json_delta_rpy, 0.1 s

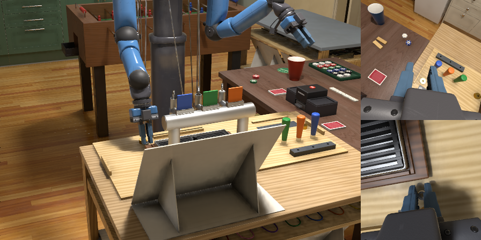R 543 -172 42, 34 7 -94, 21 -98 0, 14. L 392 478 342, 63 44 -64, 57 -82 0, 28. Base. Camera 2126 -322 838, -90 15 -41, 17 99 1

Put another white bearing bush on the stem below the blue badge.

{"right": {"position": {"x": 1.9, "y": 4.2, "z": 18.6}, "grip": 0.00}}
